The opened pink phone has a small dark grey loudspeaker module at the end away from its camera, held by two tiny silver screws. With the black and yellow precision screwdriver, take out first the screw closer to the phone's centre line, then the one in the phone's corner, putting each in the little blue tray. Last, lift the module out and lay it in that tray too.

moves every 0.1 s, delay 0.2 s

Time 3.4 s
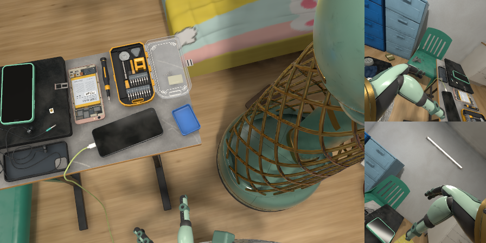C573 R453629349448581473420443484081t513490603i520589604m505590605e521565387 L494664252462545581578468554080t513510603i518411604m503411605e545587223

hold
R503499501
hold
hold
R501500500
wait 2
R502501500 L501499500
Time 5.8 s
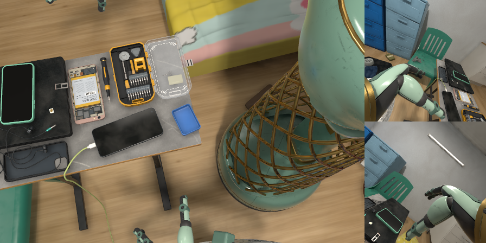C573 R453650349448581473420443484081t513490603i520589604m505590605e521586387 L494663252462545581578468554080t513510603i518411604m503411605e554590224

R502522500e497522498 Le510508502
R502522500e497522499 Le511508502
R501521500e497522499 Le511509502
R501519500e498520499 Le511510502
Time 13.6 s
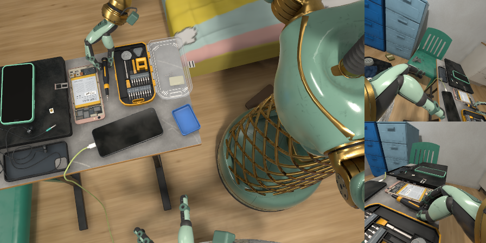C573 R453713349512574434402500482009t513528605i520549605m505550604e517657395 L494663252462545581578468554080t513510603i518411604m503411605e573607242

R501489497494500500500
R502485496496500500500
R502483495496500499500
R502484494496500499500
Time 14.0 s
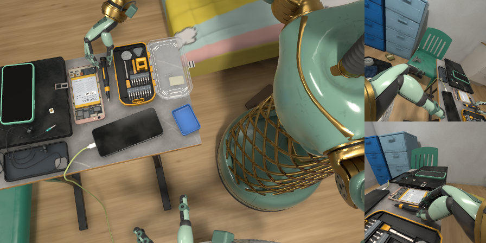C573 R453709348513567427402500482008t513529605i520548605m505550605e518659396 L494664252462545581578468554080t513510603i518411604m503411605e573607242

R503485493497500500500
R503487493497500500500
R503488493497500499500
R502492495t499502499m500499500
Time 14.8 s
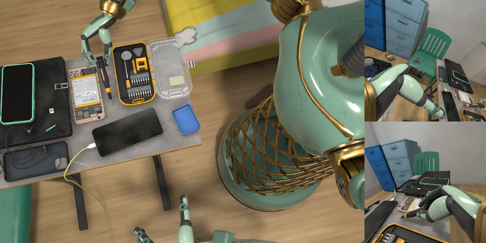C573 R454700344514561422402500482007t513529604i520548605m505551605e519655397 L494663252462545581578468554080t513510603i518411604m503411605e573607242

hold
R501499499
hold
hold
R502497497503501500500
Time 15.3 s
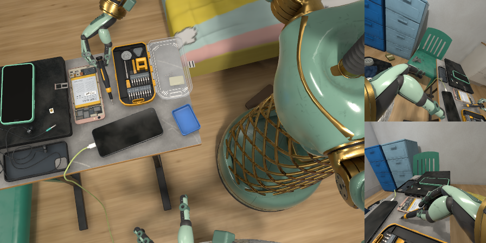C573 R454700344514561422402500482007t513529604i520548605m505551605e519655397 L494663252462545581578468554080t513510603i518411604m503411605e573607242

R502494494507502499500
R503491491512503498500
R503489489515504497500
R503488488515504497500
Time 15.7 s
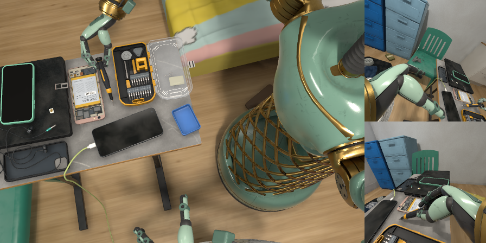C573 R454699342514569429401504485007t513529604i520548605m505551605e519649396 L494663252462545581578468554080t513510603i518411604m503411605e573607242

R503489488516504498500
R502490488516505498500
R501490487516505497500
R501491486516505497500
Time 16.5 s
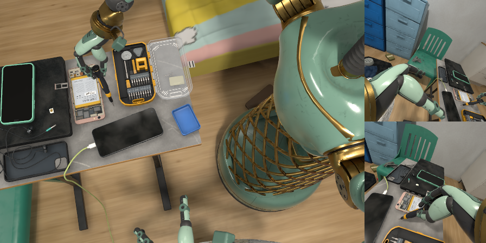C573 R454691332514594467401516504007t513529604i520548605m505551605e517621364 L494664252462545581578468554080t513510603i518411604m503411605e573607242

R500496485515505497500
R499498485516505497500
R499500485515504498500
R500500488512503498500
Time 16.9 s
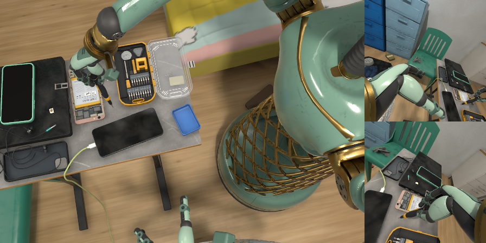C573 R454690326516598490403517515007t513529604i520548605m505551605e518621344 L494664252462545581578468554080t513510603i518411604m503411605e573607242

R500500492508502498500
R501501497504501499500
R501501500
hold
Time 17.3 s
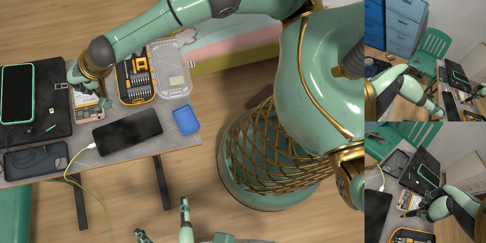C573 R453690322519598503404518521007t513530604i520548605m505551605e518626336 L494664251462545581578468554080t513510603i518411604m503411605e573607242

hold
hold
hold
R500500499501500499500
R498501498503499498500
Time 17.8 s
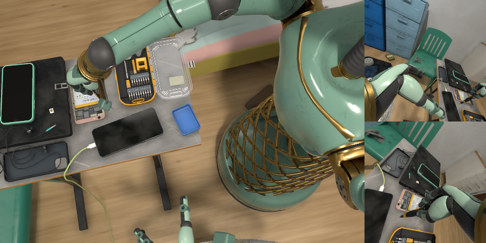C573 R453690322518598503404518520007t513530604i520548605m505551605e518626336 L494664251462545581578468554080t513510603i518411604m503411605e573607242

R496502496505498496500
R496502495505498495500
R497502496504498496500
R499501498503499497500
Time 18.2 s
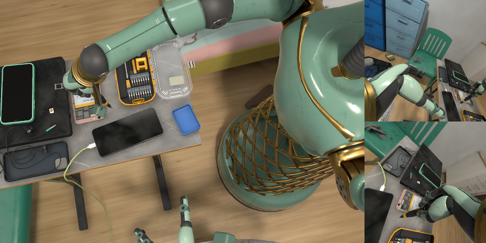C573 R452690320524597509404522520007t513530604i520548605m505551606e514633334 L494664251462545581578468554080t513510603i518411604m503411605e573607242

R501501500
R502501501501500500500t500501500
Rm500499500
Rt500499500i500501500m500501500
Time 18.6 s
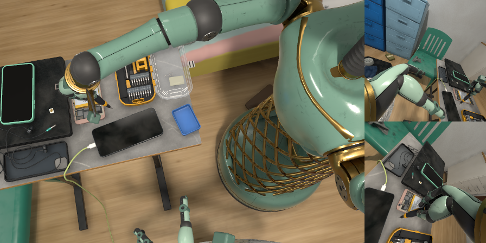C573 R451690319527596513405524520007t513530604i520548605m505551606e512638333 L494664251462545581578468554080t513510603i518411604m503411605e573607242

Rt500498500i500503500m500502500
Rt500497500m500503500
Rt500498500m500502500
hold
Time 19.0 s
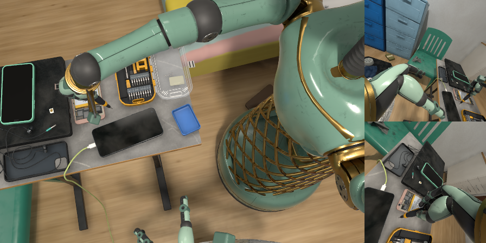C573 R451691319527595513405524520012t512527604i520550605m505554606e512638333 L494664251462545581578468554080t513510603i518411604m503411605e573607242

Ri500501500m500499500
Rt500499500i500502500
hold
hold
hold
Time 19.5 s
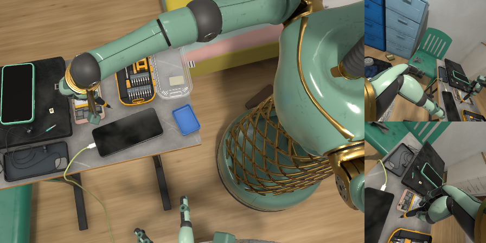C573 R451691319527596513405524520013t512527604i520552605m505553606e512638333 L494664251462545581578468554080t513510603i518411604m503411605e573607242

hold
R503500500500496500500
R503500499500491500500
R504500497499487500500
R504500496499484500500
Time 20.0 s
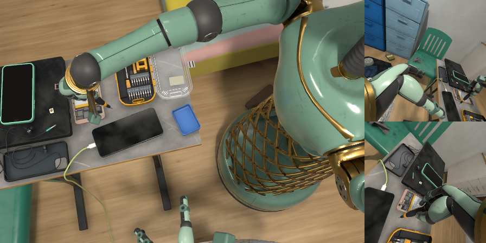C573 R451691318526595514404524515014t512526604i520553605m505553606e513637334 L494664251462545581578468554080t513510603i518411604m503411605e573607242

R504500496500482500500
R504500496500482500500
R505500496500482500500
R505500497500483500500
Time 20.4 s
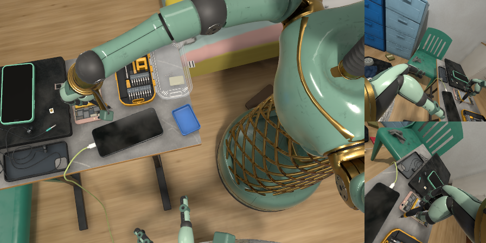C573 R452691316522595520403524491014t512526604i520553605m505553606e514633335 L494664251462545581578468554080t513510603i518411604m503411605e573607242

R505500498499486500500
R504500499499490500500
R503500500500495500500
hold
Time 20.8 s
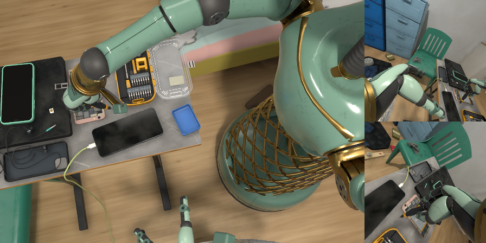C573 R453691315516596524408524468014t512526604i520553605m505553606e514630338 L494664251462545581578468554080t513510603i518411604m503411605e573607242

hold
hold
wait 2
R502501503
R502501504
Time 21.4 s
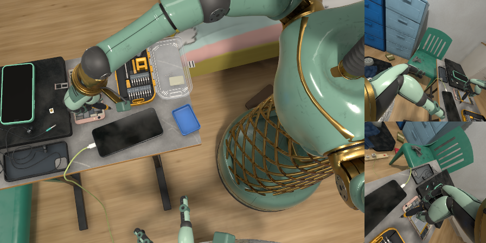C573 R453690314516596525409524466014t512526604i520553605m505553606e514630338 L494664251462545581578468554080t513510603i518411604m503411605e573607242

hold
hold
hold
R501500501497501499500
R501500502495501498500
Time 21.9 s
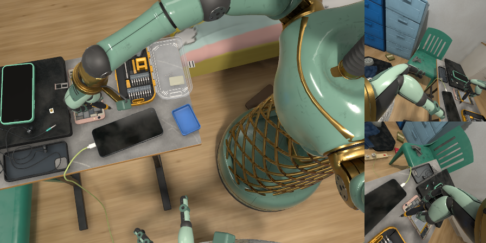C573 R453691315516596525409524466014t512526604i520553605m505553606e515629338 L494664251462545581578468554080t513510603i518411604m503411605e573607242

R501500502494501498500
R501500502494501498500
hold
R502500502499501500500
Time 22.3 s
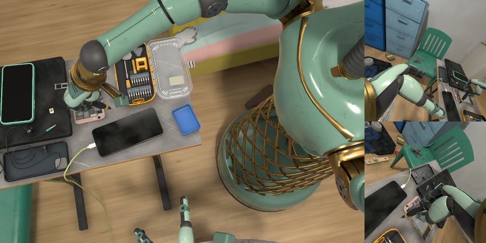C573 R453691315519597518409524466014t512526604i520553605m505553606e513629341 L494664252462545581578468554080t513510603i518411604m503411605e573607242

hold
Rt500505500i500496500m500494499
R501500501
Rt500505500i500496500m500494500
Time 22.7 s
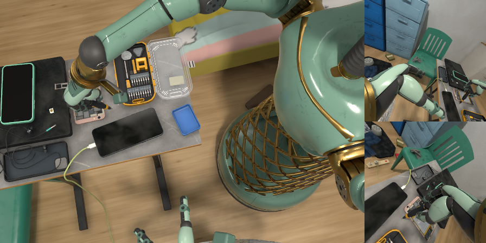C573 R453691315519597516409524466014t512526604i520553605m505553606e513629341 L494664251462545581578468554080t513510603i518411604m503411605e573607242

Rt500501500i500499500m500499500
Rt501507497i499497499m500498498
Rt502515495i499494498m500495497
Rt502519492i498492497m499492496
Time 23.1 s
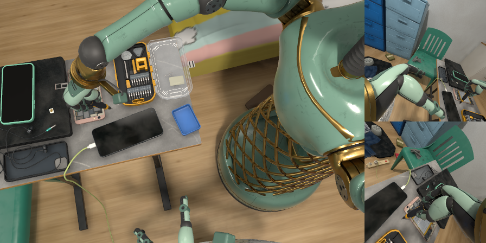C573 R453691315519597516409524466008t512529605i520550605m505548606e513629341 L494664251462545581578468554080t513510603i518411604m503411605e573607242

Rt502517493
Rt502517493i498491496m499491496
Rt502516494i499490496
hold
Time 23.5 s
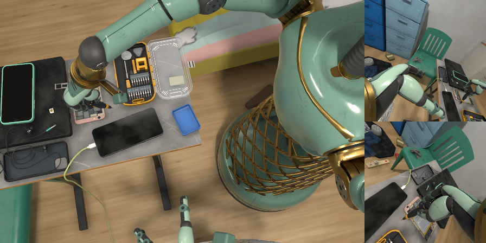C573 R453691315519597516409524466004t513532604i519550605m505548605e513629341 L494664251462545581578468554080t513510603i518411604m503411605e573607242

hold
R502489501
R501479502500501500500
R500481507500506502500
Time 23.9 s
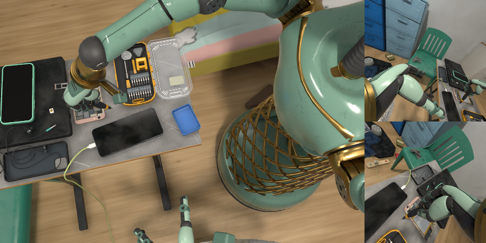C573 R453690315520597516409524466004t513532604i521549605m505547605e514629341 L494664251462545581578468554080t513510603i518411604m503411605e573607242

R498488512499512504500
R497494514499516505500
R497498514500517505500
R497499514500517506500
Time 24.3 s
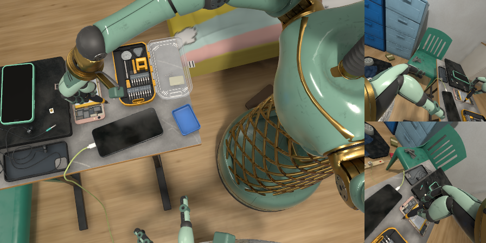C573 R452683318517598513404520478004t513532604i521549605m505547605e516625341 L494664251462545581578468554080t513510603i518411604m503411605e573607242

R497499514500517506500
R498498514500517505500
R498499513500517505500
R497499513499517505500
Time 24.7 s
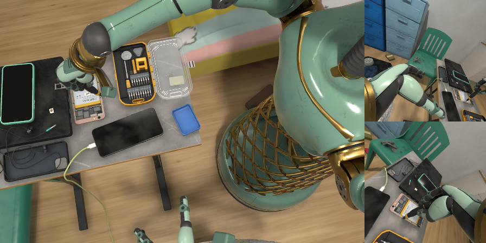C573 R450683324512599509401512504004t513532604i521549605m505547605e519623339 L494664251462545581578468554080t513510603i518411604m503411605e573607242

R497499513499517506500e499503495
R498499513500517506500
R498499513500516505500
R497499513500516505500
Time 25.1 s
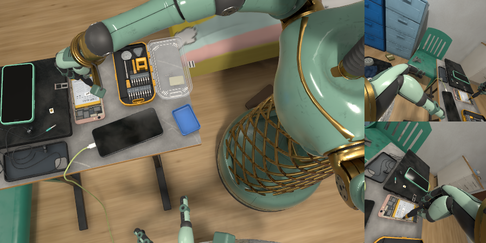C573 R448682329506600505405504530004t513532604i521549605m505547605e520623336 L494664251462545581578468554080t513510603i518411604m503411605e573607242

R497499513500517505500
R498499513500517505500e495508497
R497499513500517506500e494508501
R497500513500517506500e493509501
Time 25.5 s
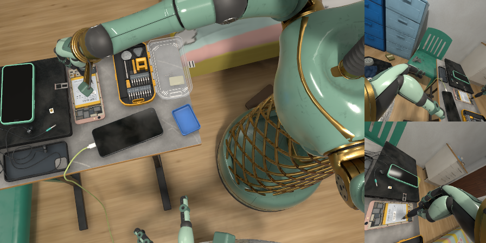C573 R446682334499600504415497553003t513532604i521549605m505547605e520625333 L494664251462545581578468554080t513510603i518411604m503411605e573607242

R497499513499517505500e493511499
R498499513499516505500e493512498
R498500513500515505500
R499503511500512504500
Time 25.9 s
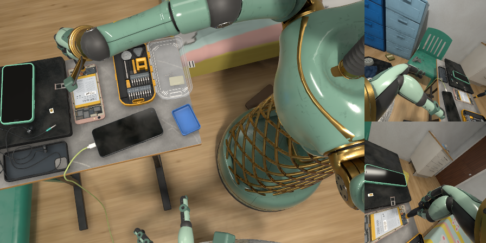C573 R444681340492600504433492573003t513532604i521549605m505547605e518628333 L494664252462545581578468554080t513510603i518411604m503411605e573607242

R500507507500508503500
R500510504i497490496
R501512502500501500500
R502508501
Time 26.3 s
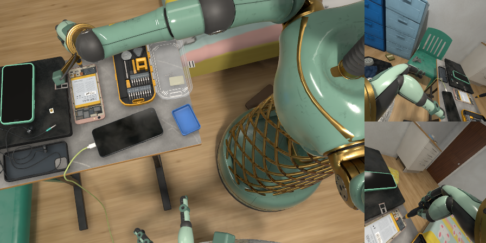C573 R442683343488599506446488583003t513532604i521549605m505547605e516632332 L494664251462545581578468554080t513510603i518411604m503411605e573607242

R502503501
hold
hold
R502502501
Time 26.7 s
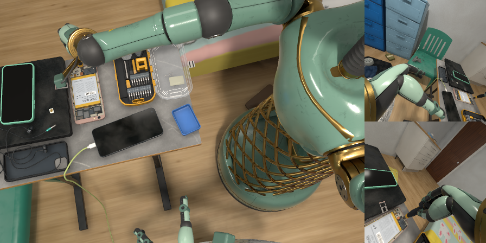C573 R443686343488599506446488583004t513532604i520549605m504547605e515633332 L494664251462545581578468554080t513510603i518411604m503411605e573607242

R503503500t501516494i498489496
R503504500e497502503
R503504501e496502504
R502502502
hold
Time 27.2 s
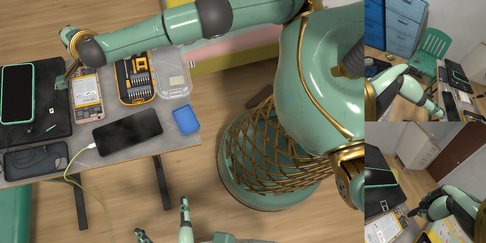C573 R443687343488599506446488583004t512532604i520549605m504547605e515633332 L494664251462545581578468554080t513510603i518411604m503411605e573607242

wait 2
R502501501
R502502501
R502502501
R501502501
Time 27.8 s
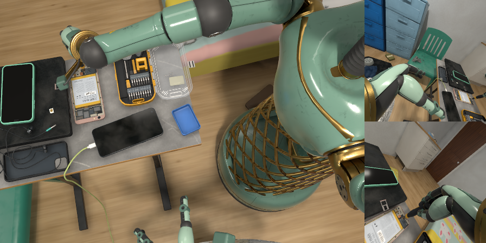C573 R443688343488599506446488583004t512532604i520549605m504547605e515633332 L494664251462545581578468554080t513510603i518411604m503411605e573607242

R501503501
R501504501
hold
hold
